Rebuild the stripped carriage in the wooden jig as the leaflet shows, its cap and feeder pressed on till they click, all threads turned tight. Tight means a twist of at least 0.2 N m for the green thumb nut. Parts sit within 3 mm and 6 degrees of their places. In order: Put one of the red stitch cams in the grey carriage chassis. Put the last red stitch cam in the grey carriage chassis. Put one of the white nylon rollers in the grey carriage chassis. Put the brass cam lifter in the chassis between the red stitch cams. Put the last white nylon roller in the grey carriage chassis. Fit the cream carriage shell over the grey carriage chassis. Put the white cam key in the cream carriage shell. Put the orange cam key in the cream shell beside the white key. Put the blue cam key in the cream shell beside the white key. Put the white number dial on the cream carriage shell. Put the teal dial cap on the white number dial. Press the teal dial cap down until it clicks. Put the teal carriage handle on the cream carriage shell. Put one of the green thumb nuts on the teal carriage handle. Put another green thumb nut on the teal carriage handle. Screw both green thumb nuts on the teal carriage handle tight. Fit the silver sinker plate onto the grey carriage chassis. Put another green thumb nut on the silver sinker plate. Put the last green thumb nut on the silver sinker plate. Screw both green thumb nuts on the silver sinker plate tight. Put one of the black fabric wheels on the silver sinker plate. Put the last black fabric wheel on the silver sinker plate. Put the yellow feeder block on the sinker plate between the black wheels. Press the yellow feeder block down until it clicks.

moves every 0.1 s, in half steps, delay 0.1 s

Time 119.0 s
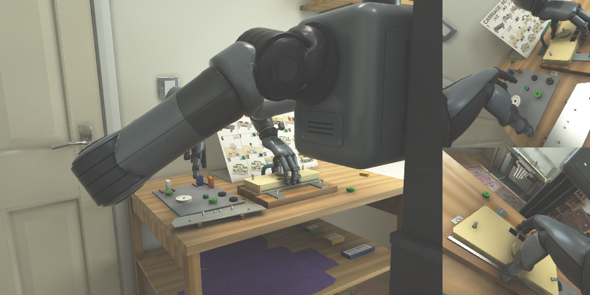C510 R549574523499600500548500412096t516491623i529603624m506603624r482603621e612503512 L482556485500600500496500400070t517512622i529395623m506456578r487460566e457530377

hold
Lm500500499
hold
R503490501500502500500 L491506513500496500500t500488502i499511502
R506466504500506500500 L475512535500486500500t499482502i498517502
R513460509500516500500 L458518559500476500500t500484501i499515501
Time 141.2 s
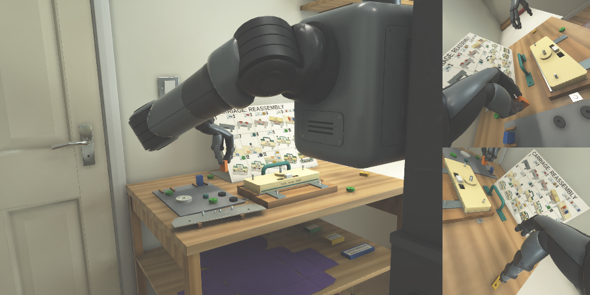C510 R614556556500600500413500550096t516491623i529603624m506603625r482603621e675470476 L500560530504600500424504435008t517466623i525441625m506442625r487458557e465520428

L542500481502468495500
L542502481502468495500e492514475
L540504482503466496500
L540504482501466497500
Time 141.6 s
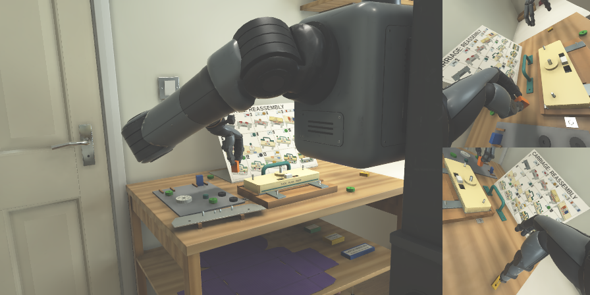C510 R614556556500600500413500550096t516491623i529603624m506603625r482603621e675470476 L510560525508600503446507416008t517466623i525441625m506442625r487458557e463524421

L542502481503468496500
L542502481503468496500
L542502481503466496500
L542502481503466496500
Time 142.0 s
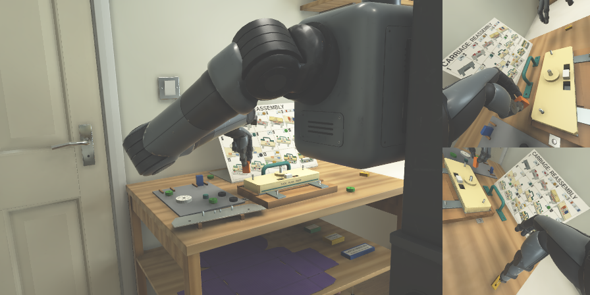C510 R614556556500600500413500550096t516491623i529603624m506603625r482603621e675470476 L519560521509599507469509405008t517466623i525441625m506442625r487458557e465530418

L542504481503466496500
L542504481504468498500
L543502483504468498500
L542502481502466499500e534522514
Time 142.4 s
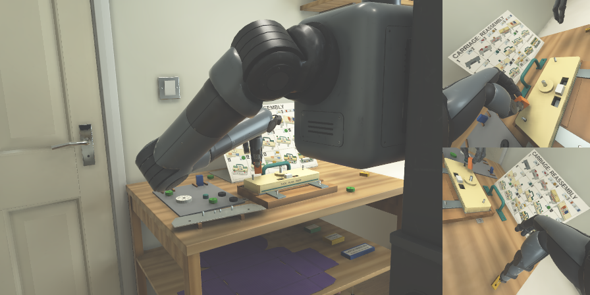C510 R614556556500600500413500550096t516491623i529603624m506603625r482603621e675470476 L527560518509599511491512401008t517466623i525441625m506442625r487458557e471538417

L542502481502466499500
L540502482504468498500
L542502481504468498500
L542502481504468500500
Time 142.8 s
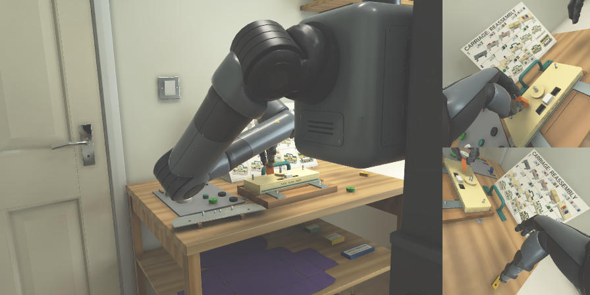C510 R614556556500600500413500550096t516491623i529603624m506603625r482603621e675470476 L536560514507599515520514403008t517466623i525441625m506442625r487458557e479544419

L537508484504470500500
L529512487503476501500
L517510494501486502500
L505504497500496500500
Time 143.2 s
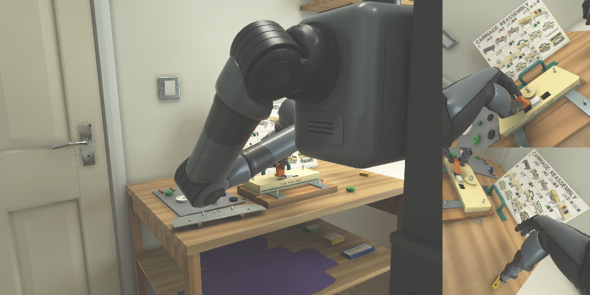C510 R614556556500600500413500550096t516491623i529603624m506603625r482603621e675470476 L544561510503598519541516410008t517466623i525441625m506442625r487458557e489548422

hold
hold
L496508500501498502500
L493512499502496504500
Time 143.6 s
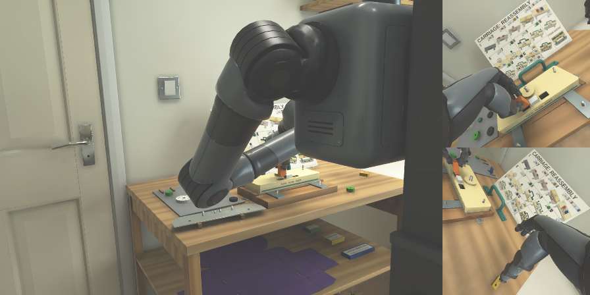C510 R614556556500600500413500550096t516491623i529603624m506603625r482603621e675470476 L545561510503598519542516411008t517466623i525441625m506442625r487458557e490548422

L495510498
hold
hold
hold
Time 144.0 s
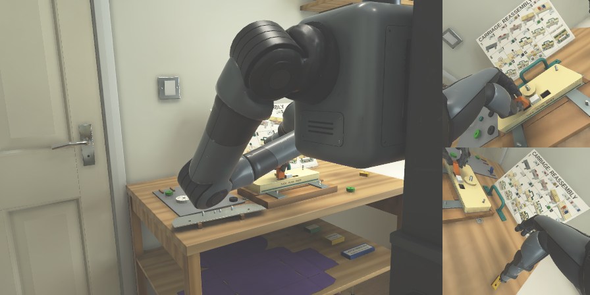C510 R614556556500600500413500550096t516491623i529603624m506603625r482603621e675470476 L544562510501598520544518412008t517466623i525441625m506442625r487458557e490549421

L501508497
L501510497499498498500
L498508496e497496504
L497506495
L499506494
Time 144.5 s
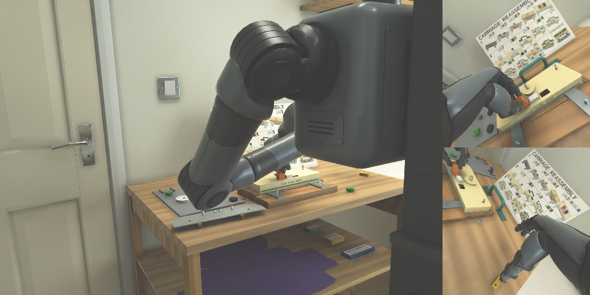C510 R614556556500600500413500550096t516491623i529603624m506603625r482603621e675470476 L544563509502598520545517412008t517466623i525441625m506442625r487458557e490549421

L500506496498500501500
L499506503490500503500
L500510509481500503500
L501514515474500502500
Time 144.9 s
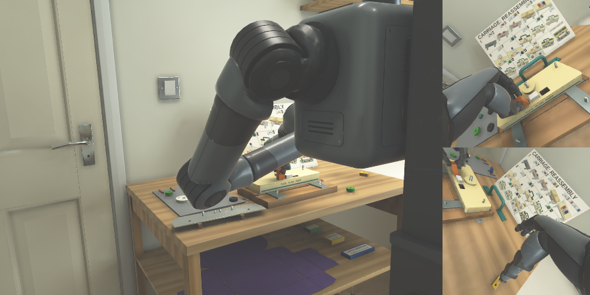C510 R614556556500600500413500550096t516491623i529603624m506603625r482603621e675470476 L543564509501598517544515412008t517466623i525441624m506441625r487458557e490548421

L499512516472500503500e516476546
L501508511483500502500e506478535
hold
hold
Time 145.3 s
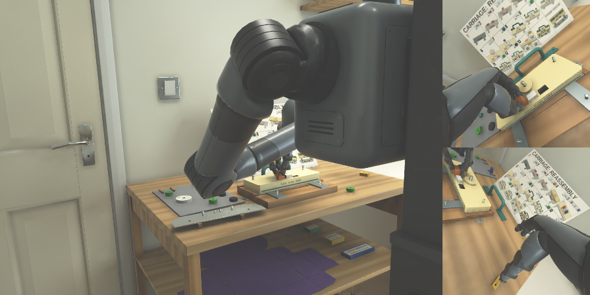C510 R614556556500600500413500550096t516491623i529603624m506603625r482603621e675470476 L544566512499600501544501410008t517466623i525441624m506442624r487458557e493545428

L499500498500500500500
hold
L500506500
L500512500
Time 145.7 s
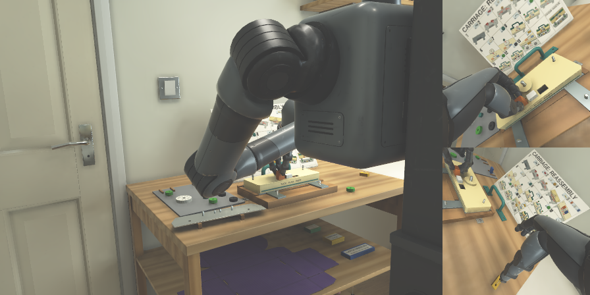C510 R614556556500600500413500550096t516491623i529603624m506603625r482603621e675470476 L544566511499600500544500410008t517466623i525441624m506442624r487458557e493545429

L500514500
L500514500
L500512500
L499510498
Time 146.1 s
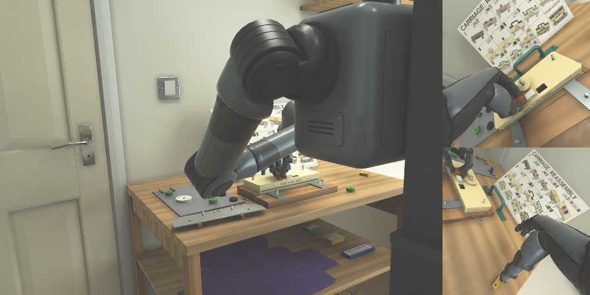C510 R614556556500600500413500550096t516491623i529603624m506603625r482603621e675470476 L544568511499600500544501410008t517466623i525441624m506442624r487458557e493546428

L499510498
L500508500
hold
hold
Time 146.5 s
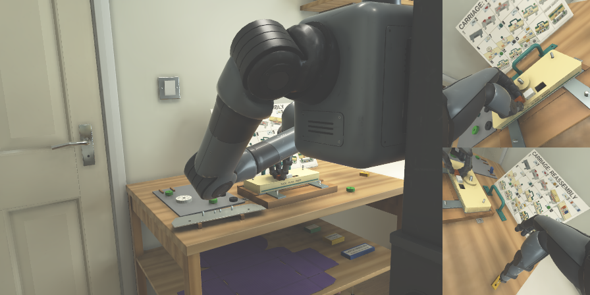C510 R614556556500600500413500550096t516491623i529603624m506603625r482603621e675470476 L544570511499600500544501410008t517466623i525441624m506442624r487458557e493546427

hold
Lt502490497i500506498m500505498
Lt500499500i500500501m500501500
Lt500501500i500499500m500499500
Lt500501500i500498500m500498500
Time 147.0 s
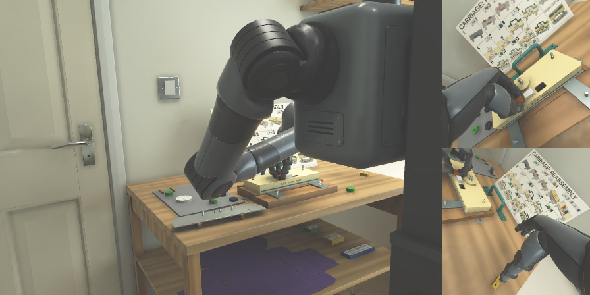C510 R614556556500600500413500550096t516491623i529603624m506603625r482603621e675470476 L544570511499600500544501410010t517467624i525441625m506441625r487458557e493546427

Lt500501499i500497499m500498499
Lt500502500i500496500m500497500
Lt500504500i501494500m500495500r500501503
Lt500503500i501494501r500501505
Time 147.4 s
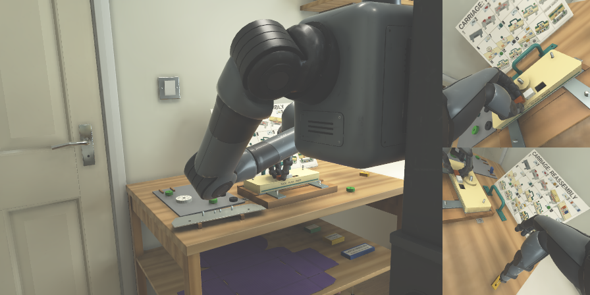C510 R614556556500600500413500550096t516491623i529603624m506603625r482603621e675470476 L544570511499600500544501410015t517470624i525438624m506438624r487458557e493546427

Li500495501r500502506
Li500496501r500501506
hold
hold
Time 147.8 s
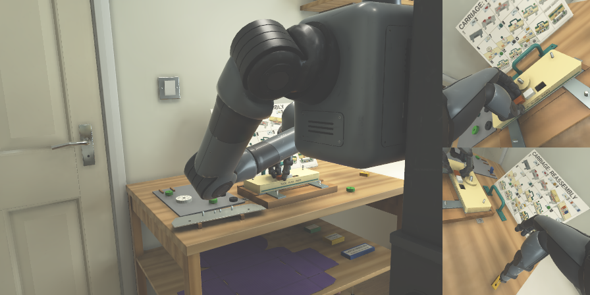C510 R614556556500600500413500550096t516491623i529603624m506603625r482603621e675470476 L544570511499600500544501410021t517472623i525435625m506435625r487460565e493546427

L498478501r500500501
L491454505
L466458517500502500500i500499500
L435478531500504500500t500503500i500499500m500497500
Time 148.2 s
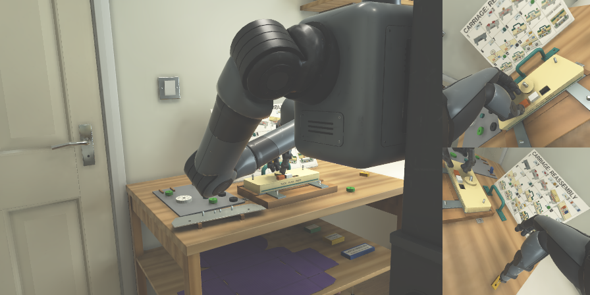C510 R614556556500600500413500550096t516491623i529603624m506603625r482603621e675470476 L542563512500600500544501410022t517472623i525432625m506435625r487460566e493545429

L416496538500506500500m500496500e455478496
L409506542500506500500m500497500
L407512543500504500500
L411514541499504498500
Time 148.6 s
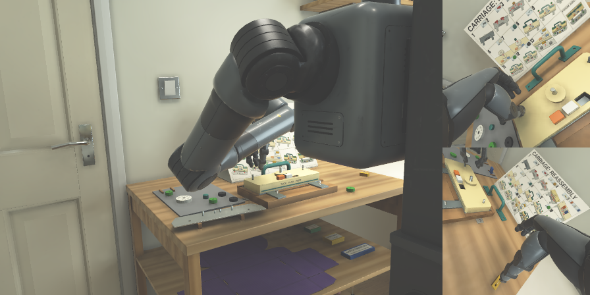C510 R614556556500600500413500550096t516491623i529603624m506603625r482603621e675470476 L524563521499600500540500408027t517475623i525431625m506431625r487460566e485541428

L411512541500506500500
L409512542500506500500
L409512542502506499500
L409512542502504499500
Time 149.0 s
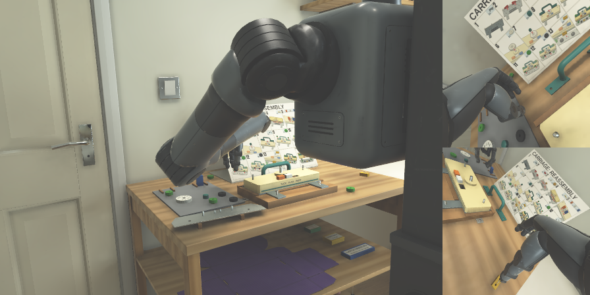C510 R614556556500600500413500550096t516491623i529603624m506603625r482603621e675470476 L505565530500600499536499407028t517475623i525431625m506431625r487460566e478538426

L408512540501504502500e477472507
L413512540501506502500e479468511
L421510535
L434510529502504499500
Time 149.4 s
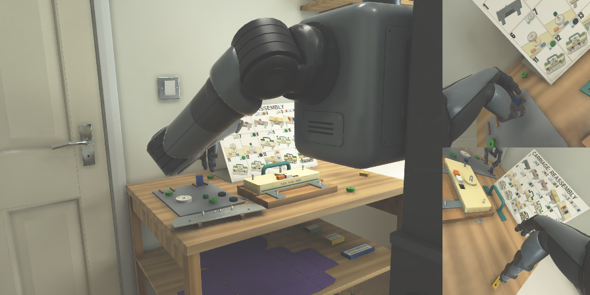C510 R614556556500600500413500550096t516491623i529603624m506603625r482603621e675470476 L486567538500600499532499405028t517475623i526431625m506431625r487460566e474532428

R500502500 L454516521
L473518514
L488514506
hold
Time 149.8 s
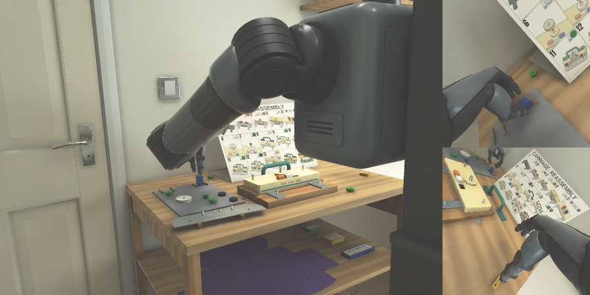C510 R614556556500600500413500550096t516491623i529603624m506603625r482603621e675470476 L477570543500600500531500405028t517475623i526431625m506431625r487460566e474530430

hold
hold
L503514501498502501500
L505526502
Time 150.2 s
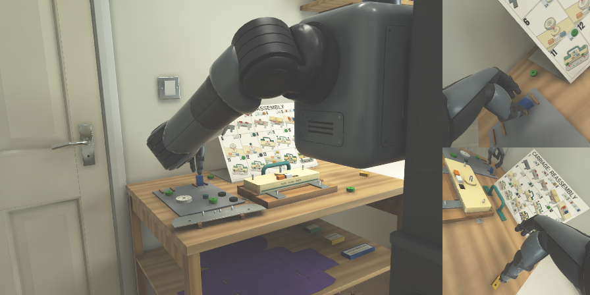C510 R614556556500600500413500550096t516491623i529603624m506603625r482603621e675470476 L477570543500600500531500405028t517475623i526431625m506431625r487460566e474530430

L505528502
L500522500
L499514498
hold
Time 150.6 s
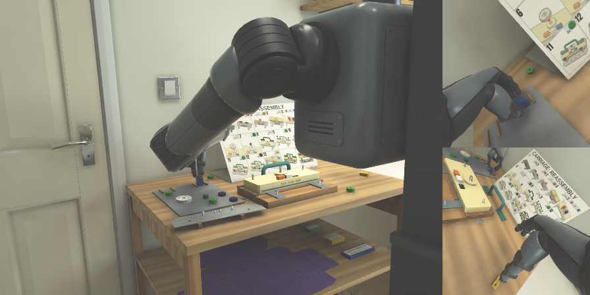C510 R614556556500600500413500550096t516491623i529603624m506603625r482603621e675470476 L478575543500600499530499405028t517475623i526431625m506431625r487460566e475531430

L500502500
hold
Lt500497500i500504500m500503500
Lt500495500i499506500m500505500
Li499507499m500505500
Lt500496500i499507499m500505500
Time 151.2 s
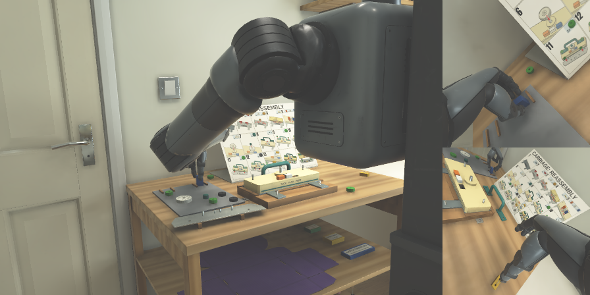C510 R614556556500600500413500550096t516491623i529603624m506603625r482603621e675470476 L478576543500600499530499405022t517473623i525434625m506434625r487460566e475531430

Lt500497500i499506500m500505500
Lt500497500m500505500
Lt500496500i500503500m500505500
Lt500501500i500500499m500503500
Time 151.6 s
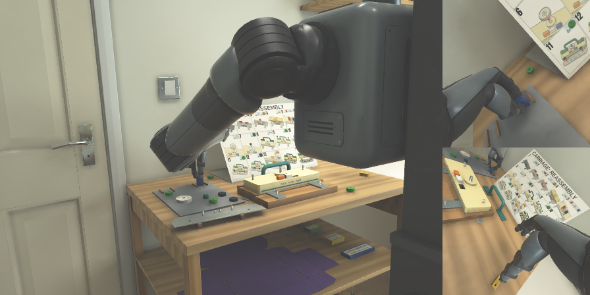C510 R614556556500600500413500550096t516491623i529603624m506603625r482603621e675470476 L478576543500600499530499405012t517469624i525441625m506440625r487460566e475531430

Lt501493498i500505498m500503498
Lt502484495i499509497m500506496r500500497
Lt502478492i499511496m500508495
Lm500508496r500500497
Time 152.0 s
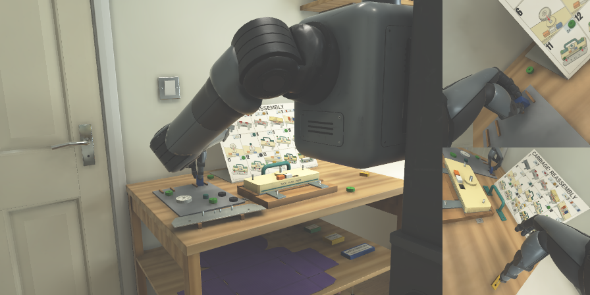C510 R614556556500600500413500550096t516491623i529603624m506603625r482603621e675470476 L478576543500600499530499405010t517468623i524443624m506442624r487460566e475531430

Lt502480493i499511496r500500497
Lr500500497
Lr500500497
L500500500
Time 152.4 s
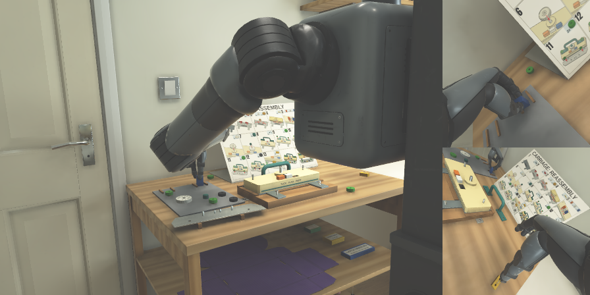C510 R614556556500600500413500550096t516491623i529603624m506603625r482603621e675470476 L478576543500600499530499405009t516467623i524443624m506442624r487460561e475531430

L502490499r500499497
L505478497
L521476494502498499500
L540482486502496499500r500499499
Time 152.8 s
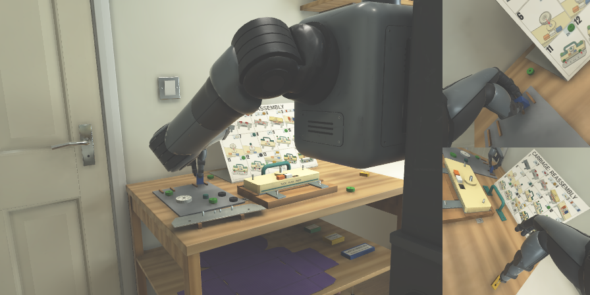C510 R614556556500600500413500550096t516491623i529603624m506603625r482603621e675470476 L478573543500600499530499405009t516467623i524443625m506442624r487459558e475531430

L562482480504494498500
L577476475505492497500
L588474471505492497500
L595472470506492499500e513514500
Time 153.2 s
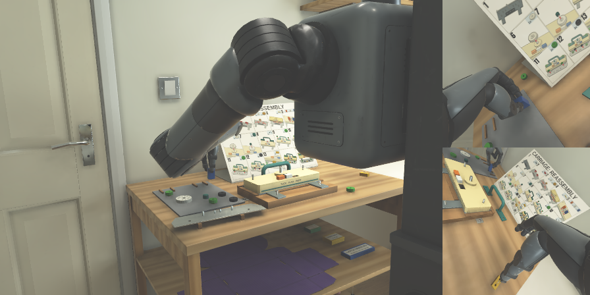C510 R614556556500600500413500550096t516491623i529603624m506603625r482603621e675470476 L490568539501600503534502406009t516467623i524443625m506442624r487458557e476534428

L596472469506492499500
L596470469506490499500
L596470469505490497500
L596472469505492497500
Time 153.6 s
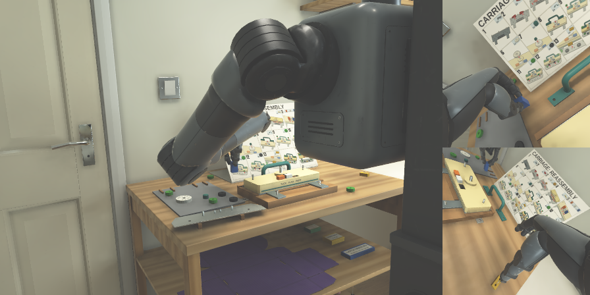C510 R614556556500600500413500550096t516491623i529603624m506603625r482603621e675470476 L511561532502600508541507409009t516467623i524443625m506442624r487458557e480538428

L596472467506492499500
L597472466506492499500e539504525
L596470469506490499500e540496531
L595472470506490499500e530478541
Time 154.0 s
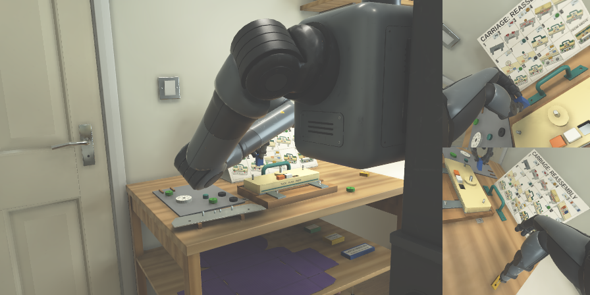C510 R614556556500600500413500550096t516491623i529603624m506603625r482603621e675470476 L531554525502599513547510412008t516467623i524443625m506442624r487458557e488541431

L596480467506492499500e518460549
L589494468504492500500e516454550
L567526477504494498500e517476529
L538554487502496499500
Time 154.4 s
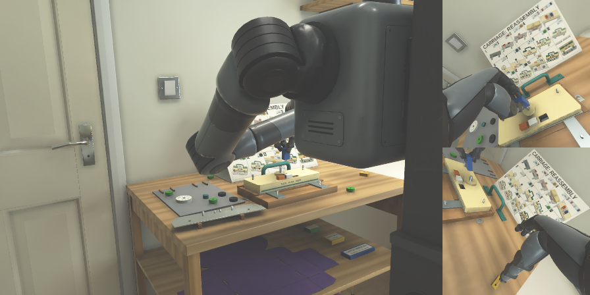C510 R614556556500600500413500550096t516491623i529603624m506603625r482603621e675470476 L552550519501598518553515417008t516467623i524443625m506442624r487458557e494535440

L515558495
L504546498
L497528499
hold
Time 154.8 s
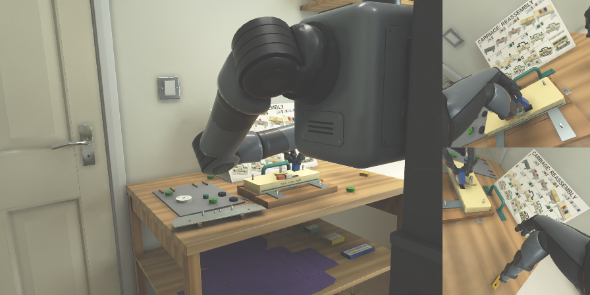C510 R614556556500600500413500550096t516491623i529603624m506603625r482603621e675470476 L557560517501598519555515418008t516467623i524443625m506442624r487458557e496537439

L500502500
hold
L500502500
L498508501503504496500
L496512500503508492500
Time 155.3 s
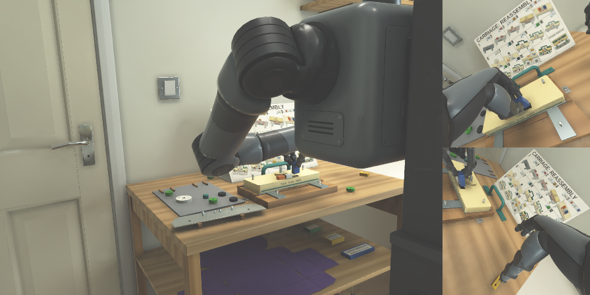C510 R614556556500600500413500550096t516491623i529603624m506603625r482603621e675470476 L557561517502598519554515417008t516467623i524443625m506442624r487458557e496537439

L496512500504506494500
L497510499
L500508496
L500506496
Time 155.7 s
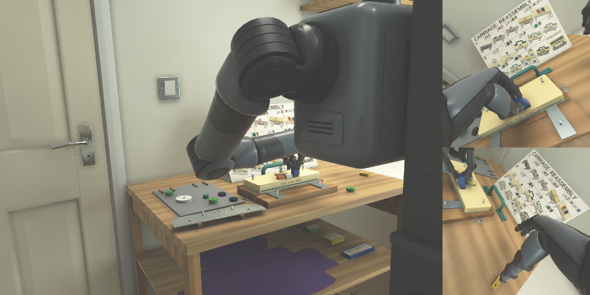C510 R614556556500600500413500550096t516491623i529603624m506603625r482603621e675470476 L556563517505598521552515416008t516467623i524443625m506442624r487458557e493538437

L499504494
L498504496497500499500
L499506503489500501500
L500510509481500503500
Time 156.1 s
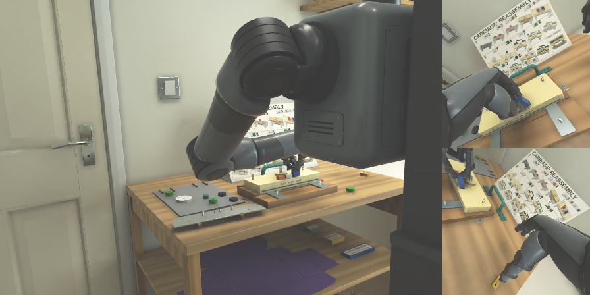C510 R614556556500600500413500550096t516491623i529603624m506603625r482603621e675470476 L556564516506598519552514416009t516467623i524443624m506442624r487458557e493539436

L501512515475500504500
L502512517474500502500
L501506511485500501500t504480493m500508497r500499499e515482521
hold
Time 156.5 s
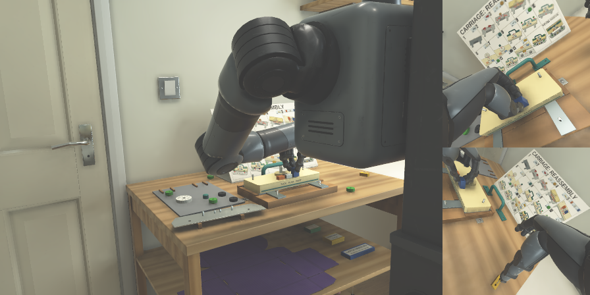C510 R614556556500600500413500550096t516491623i529603624m506603625r482603621e675470476 L557566519504600502552500415009t516467623i524443625m506442624r487458557e498537440

L498500501500500500500
L500502500
hold
L500508500
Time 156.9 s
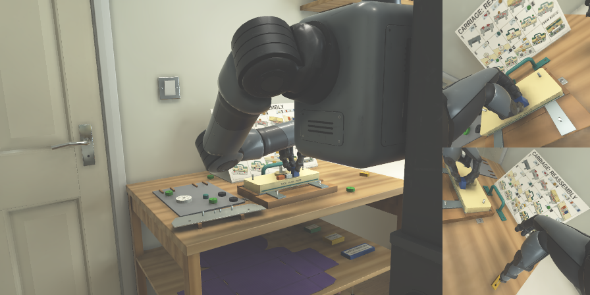C510 R614556556500600500413500550096t516491623i529603624m506603625r482603621e675470476 L557566519504600501552499414009t517467623i524443625m506442624r486457556e498535441

L500512500
L500514500
L500514500
L500512500
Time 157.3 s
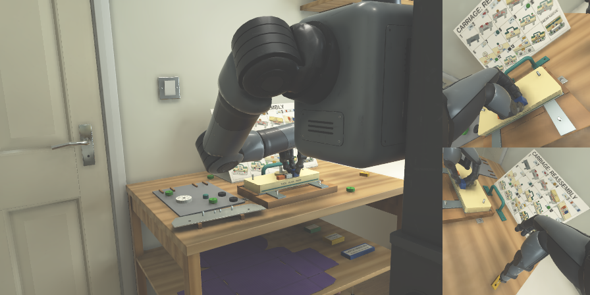C510 R614556556500600500413500550096t516491623i529603624m506603625r482603621e675470476 L557568519504600502552499414009t517467623i524443625m506442624r486457556e498536441

L500510500
L500508500
L499508498
hold
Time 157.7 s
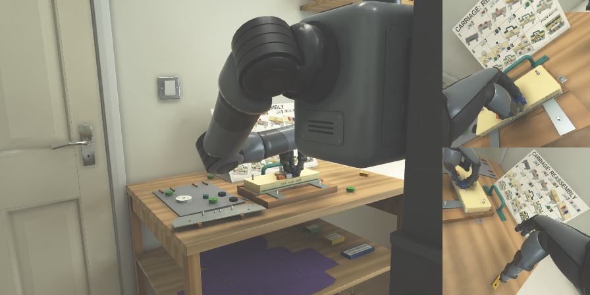C510 R614556556500600500413500550096t516491623i529603624m506603625r482603621e675470476 L557569519504600502552500414008t517467623i524443625m506442624r486457556e498536440

hold
L498504501
L498500501497500499500
L499500503491504496500
L497500504487508493500
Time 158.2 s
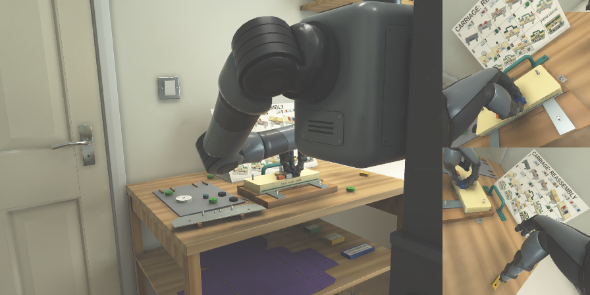C510 R614556556500600500413500550096t516491623i529603624m506603625r482603621e675470476 L557569519504600501552499414008t517467623i524443625m506442624r486457556e498536440

L497502504
L498504501496502497500
L500506500
L500510500
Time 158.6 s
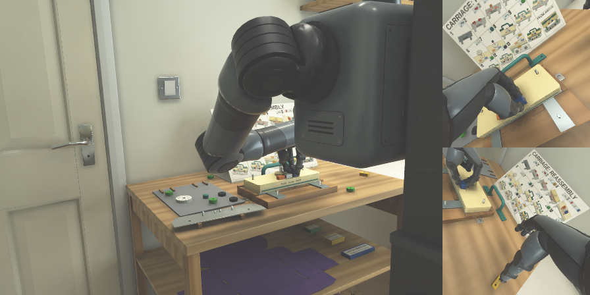C510 R614556556500600500413500550096t516491623i529603624m506603625r482603621e675470476 L557569519507600495548492413008t517467623i524443625m506442624r486457556e498536441

L500510500t502480493m500506497
L500512500500500500500
hold
hold
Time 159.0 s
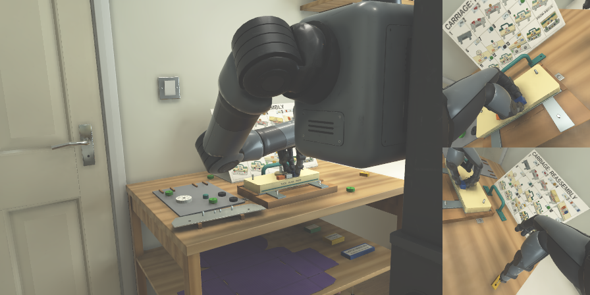C510 R614556556500600500413500550096t516491623i529603624m506603625r482603621e675470476 L557569519507600495548492413008t517468623i524443625m506443624r486457556e498536441

L498506501
L497502499500500500500
L499500498506502504500
L500500496513504507500
L504502494515504508500
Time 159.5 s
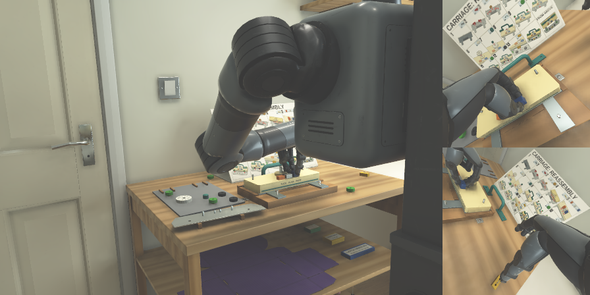C510 R614556556500600500413500550096t516491623i529603624m506603625r482603621e675470476 L557569519506600497548495412008t517467623i524443625m506442624r486457556e497536440

L504502494515504508500
L503502496510502506500
L500504500
L500506500
